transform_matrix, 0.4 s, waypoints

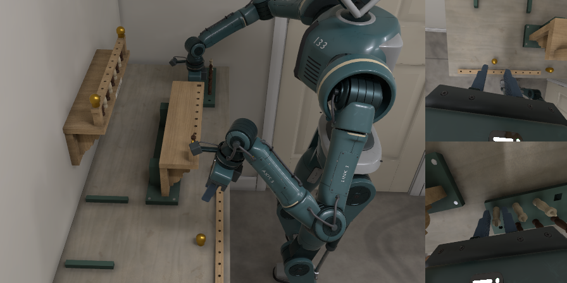R 474 -360 44, 0 0 -100, 1 -100 0, 26. L 397 329 223, 35 -5 -94, -17 -99 -1, 36. Base. Camera 376 1170 1094, 1 -77 -64, -100 -3 2
right matrix: 1.000 0.011 0.002 0.474 0.011 -1.000 -0.003 -0.360 0.001 0.003 -1.000 0.044; gripper: 0.026
left matrix: 0.923 -0.166 0.348 0.397 -0.158 -0.986 -0.053 0.329 0.352 -0.006 -0.936 0.223; gripper: 0.036
base: 0.000 0.000 0.000

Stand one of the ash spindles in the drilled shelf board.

right matrix: 1.000 0.010 0.003 0.474 0.010 -1.000 -0.003 -0.360 0.003 0.003 -1.000 0.045; gripper: 0.000
left matrix: 0.923 -0.166 0.348 0.397 -0.158 -0.986 -0.054 0.329 0.352 -0.005 -0.936 0.223
